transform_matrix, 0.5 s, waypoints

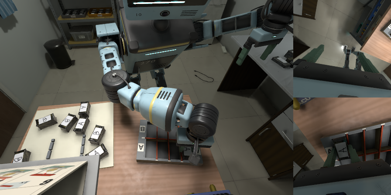R 650 -56 46, 0 0 -100, -35 -94 0, 38. L 449 294 248, 0 0 -100, 0 -100 0, 110. Base. Camera 810 -266 595, -63 19 -76, 29 96 0
right matrix: 0.936 -0.351 -0.001 0.650 -0.351 -0.936 -0.001 -0.056 -0.001 0.001 -1.000 0.046; gripper: 0.038
left matrix: 1.000 0.000 0.000 0.449 0.000 -1.000 0.000 0.294 0.000 0.000 -1.000 0.248; gripper: 0.110
base: 0.000 0.000 0.000

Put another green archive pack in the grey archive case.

right matrix: 0.936 -0.352 -0.002 0.650 -0.352 -0.936 -0.001 -0.056 -0.001 0.001 -1.000 0.054; gripper: 0.048
